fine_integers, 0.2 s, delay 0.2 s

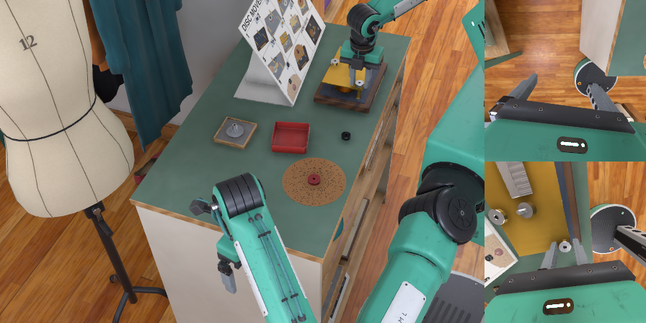R 481 -252 90, -1 0 -100, -99 -17 1, 31. L 348 488 224, 0 0 -100, 0 -100 0, 110. Base. Camera -75 965 1209, 44 -52 -73, -82 -57 -9
48088,-25193,8956,23975,-20241,-90,3105,34782,48799,22411,31397,-9,-32,11000,0,0,0

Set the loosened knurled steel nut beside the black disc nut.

48101,-25225,8975,13796,-28110,-13,3105,34805,48796,22407,31404,-8,-17,11000,6,6,0
